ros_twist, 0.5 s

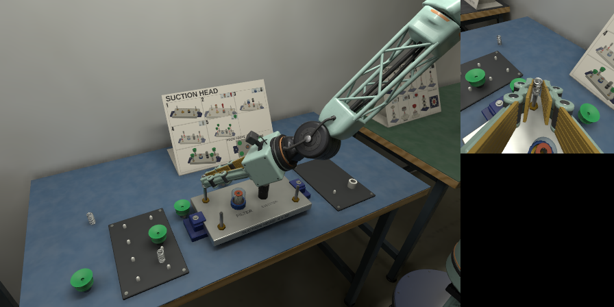R 885 -529 145, 52 -62 -58, -77 -64 0, 17. Base. Camera 1161 93 707, -39 -72 -57, -88 47 1

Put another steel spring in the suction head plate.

twist: {linear: {x: 0.000, y: -0.001, z: -0.052}, angular: {x: 0.00, y: 0.00, z: 0.00}}
gripper: {position: 0.009}
cmd_vel: {linear: {x: 0.000, y: 0.000}, angular: {z: 0.000}}
